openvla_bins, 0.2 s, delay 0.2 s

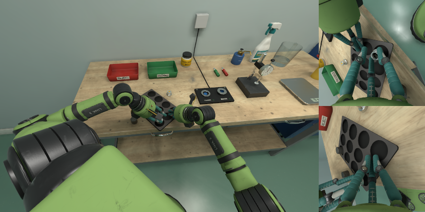R 61 35 688, -43 1 90, 90 3 43, 8. L 6 52 627, 58 40 70, -17 91 -38, 28. Camera 1467, 0 -65 -76

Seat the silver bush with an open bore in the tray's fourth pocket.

128 128 128 128 128 128 11 128 134 134 128 129 130 1
